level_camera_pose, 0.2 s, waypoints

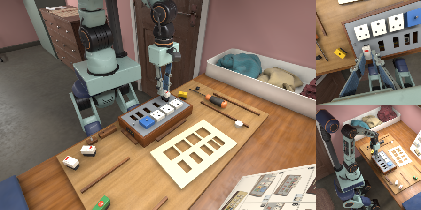R 18 384 602, 0 100 0, -73 0 -68, 21. Base. Camera 1278, -1 61 79, 100 1 0
R505596401500600500427500432021 B500500500

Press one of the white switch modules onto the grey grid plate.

R505598401500600500427500431000
